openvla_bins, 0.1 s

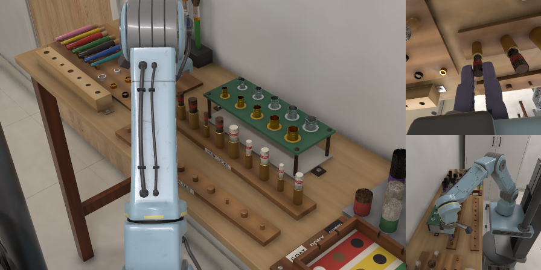R -81 -119 1302, 5 80 60, 62 44 -65, 11. Base. Camera 765, -5 -80 -60

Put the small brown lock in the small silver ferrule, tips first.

128 128 128 128 128 128 31 128 128 128
